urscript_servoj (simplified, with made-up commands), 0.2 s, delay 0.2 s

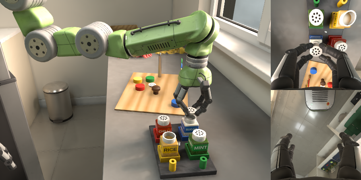R joints -23 -43 96 65 73 -163 6, 384 -68 137, 0 0 -100, 0 100 0, 126, tips 18 -74 147, 18 74 147, -18 74 147, -18 -74 147. L joints 36 17 68 21 49 -133 67, 503 507 121, -1 0 -100, -59 -81 1, 15, tips 19 16 146, 18 -15 146, -18 -16 146, -18 17 146. Torso joints 738. Base. Camera 869 -15 508, -69 56 -46, 64 77 -2
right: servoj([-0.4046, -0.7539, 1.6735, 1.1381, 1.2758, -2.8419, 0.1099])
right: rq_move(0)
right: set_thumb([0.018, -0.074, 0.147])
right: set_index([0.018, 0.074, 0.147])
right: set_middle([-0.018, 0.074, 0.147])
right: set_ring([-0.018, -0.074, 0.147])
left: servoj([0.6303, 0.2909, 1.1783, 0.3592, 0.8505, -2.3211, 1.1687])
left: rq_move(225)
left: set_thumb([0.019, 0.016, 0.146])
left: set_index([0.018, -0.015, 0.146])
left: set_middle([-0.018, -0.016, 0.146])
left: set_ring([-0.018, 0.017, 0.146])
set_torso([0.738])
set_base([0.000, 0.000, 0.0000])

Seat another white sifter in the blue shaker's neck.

right: servoj([-0.4039, -0.7524, 1.6737, 1.1357, 1.2765, -2.8421, 0.1096])
left: servoj([0.6278, 0.2881, 1.1556, 0.3744, 0.8338, -2.2901, 1.1507])
left: rq_move(254)
left: set_thumb([0.019, 0.012, 0.145])
left: set_index([0.018, -0.010, 0.144])
left: set_middle([-0.018, -0.011, 0.144])
left: set_ring([-0.018, 0.011, 0.144])
set_base([0.000, 0.000, -0.0004])
